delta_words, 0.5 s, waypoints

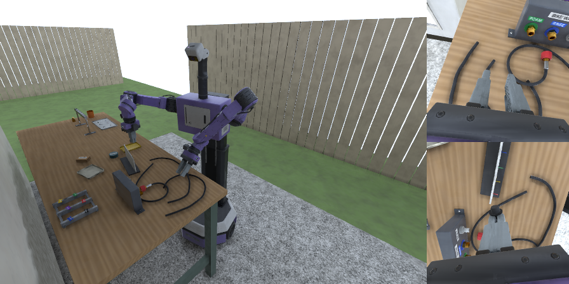R -480 566 1100, -4 100 4, 54 -1 84, 2. L -170 662 903, -50 70 -51, -71 1 71, 28. Base. Camera 804, 0 46 89, 100 -1 0

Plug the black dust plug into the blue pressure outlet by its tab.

R right 73 down 51 near 119 tipnear 1 ccw 39 tipright 4 close 2 L left 1 tipaway 0 B500500500
